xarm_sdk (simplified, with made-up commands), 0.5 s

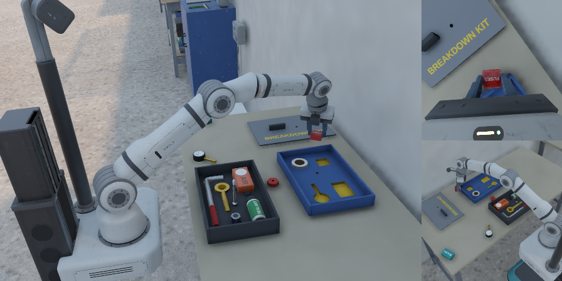R 782 237 84, 14 24 -96, 84 -54 -1, 41. Base. Camera 255 -990 813, 9 86 -49, 99 -14 -7
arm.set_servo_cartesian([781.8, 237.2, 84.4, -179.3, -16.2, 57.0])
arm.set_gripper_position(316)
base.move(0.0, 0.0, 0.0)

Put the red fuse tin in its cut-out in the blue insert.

arm.set_servo_cartesian([770.7, 162.2, 87.7, -180.8, -17.0, 17.4])
arm.set_gripper_position(267)
